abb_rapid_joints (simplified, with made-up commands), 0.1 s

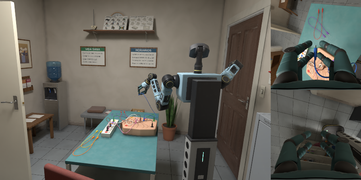R joints -37 132 9 124 -81 48 50, 372 -320 191, -2 -10 -99, -100 0 2, 24, tips 18 -20 131, 19 20 131, -19 20 131, -19 -20 131. L joints 23 -1 16 128 -31 -115 56, 445 419 322, 35 48 -80, 16 -87 -46, 17, tips 19 17 131, 19 -17 131, -19 -12 131, -19 10 130. Torso joints 827. Base. Camera -1315 644 693, 98 -10 -19, -9 -100 2
T_ROB_R: MoveAbsJ [-37.4,132.4,8.6,124.3,-81.4,48.3,49.8], v10, fine, tool0;
T_ROB_R: g_MoveTo 23.6;
T_ROB_R: Set_thumb [18.3,-19.6,131.0];
T_ROB_R: Set_index [18.6,20.1,131.2];
T_ROB_R: Set_middle [-18.6,20.0,131.3];
T_ROB_R: Set_ring [-18.6,-19.6,131.1];
T_ROB_L: MoveAbsJ [22.5,-0.8,15.8,128.4,-31.3,-114.8,55.7], v10, fine, tool0;
T_ROB_L: g_MoveTo 17.2;
T_ROB_L: Set_thumb [18.6,16.5,131.4];
T_ROB_L: Set_index [18.6,-16.9,131.2];
T_ROB_L: Set_middle [-18.6,-12.5,131.2];
T_ROB_L: Set_ring [-18.6,9.9,130.2];
Set_torso [826.6];
Set_base [0.0,0.0,0.0];

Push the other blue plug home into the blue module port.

T_ROB_R: MoveAbsJ [-37.4,132.5,8.7,124.4,-81.4,48.4,49.8], v10, fine, tool0;
T_ROB_R: g_MoveTo 23.2;
T_ROB_R: Set_index [18.6,19.9,130.8];
T_ROB_R: Set_middle [-18.6,20.3,131.1];
T_ROB_R: Set_ring [-18.6,-19.5,131.2];
T_ROB_L: MoveAbsJ [29.1,-10.7,25.2,131.9,-43.9,-115.4,33.4], v400, fine, tool0;
T_ROB_L: g_MoveTo 17.0;
T_ROB_L: Set_thumb [18.7,15.7,131.3];
T_ROB_L: Set_index [18.6,-17.0,131.1];
T_ROB_L: Set_middle [-19.6,1.5,125.2];
T_ROB_L: Set_ring [-18.6,-2.9,124.7];
Set_base [0.0,-0.1,0.0];
